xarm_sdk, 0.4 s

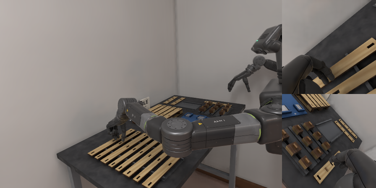R 338 -450 128, 0 0 -100, 95 30 0, 96, tips 15 -12 123, 21 106 124, 4 106 125, -13 107 122, -28 104 102. L 681 367 46, -1 -1 -100, -100 0 1, 29, tips 15 -25 124, 24 -69 125, 6 -69 125, -10 -40 66, -21 -39 60. Base. Camera 14 907 502, 65 -71 -27, -75 -66 -8
right.set_servo_cartesian([338.3, -449.6, 128.3, -179.9, -0.1, 107.5])
right.set_gripper_position(850)
right.move_thumb(15.0, -12.0, 123.1)
right.move_index(21.1, 105.7, 124.2)
right.move_middle(4.0, 106.3, 125.3)
right.move_ring(-12.5, 106.7, 121.6)
right.move_little(-28.1, 104.4, 102.2)
left.set_servo_cartesian([681.1, 366.6, 46.5, 179.7, -0.4, -90.2])
left.set_gripper_position(260)
left.move_thumb(15.1, -24.7, 124.5)
left.move_index(23.7, -68.9, 125.4)
left.move_middle(5.8, -69.2, 125.2)
left.move_ring(-10.0, -40.4, 66.4)
left.move_little(-20.9, -38.9, 59.6)
base.move(0.0, 0.0, 0.0)

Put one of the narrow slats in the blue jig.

right.set_servo_cartesian([338.6, -449.6, 128.1, -180.0, -0.1, 107.5])
right.move_thumb(14.9, -12.0, 123.1)
left.set_servo_cartesian([677.9, 370.4, 40.8, 180.1, -0.2, -89.7])
left.set_gripper_position(261)
left.move_thumb(15.2, -24.7, 124.5)
left.move_index(23.7, -69.1, 125.5)
left.move_middle(5.8, -68.5, 124.4)
left.move_ring(-10.0, -40.4, 66.6)
left.move_little(-21.1, -39.1, 59.3)
base.move(-0.1, 0.0, 0.0)
